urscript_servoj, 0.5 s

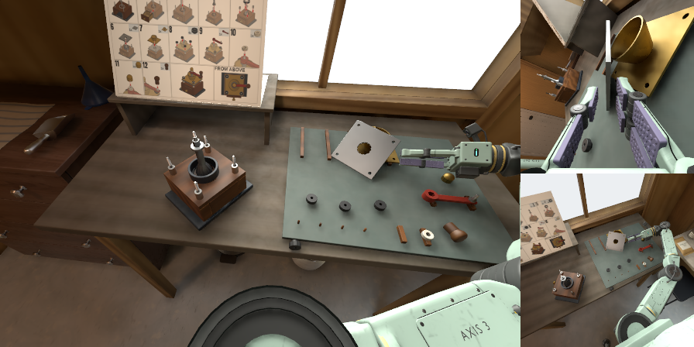R joints 74 85 -87 44 -22 104 -37, 711 -319 74, 24 93 -28, 45 -36 -81, 24. Torso joints 619. Base. Camera 234 10 487, 66 9 -75, 13 -99 0
servoj([1.2972, 1.4919, -1.5130, 0.7749, -0.3920, 1.8221, -0.6516])
rq_move(204)
set_torso([0.619])
set_base([0.000, 0.000, 0.0000])

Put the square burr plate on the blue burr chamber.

servoj([1.3131, 1.4832, -1.5133, 0.8286, -0.3958, 1.7862, -0.6412])
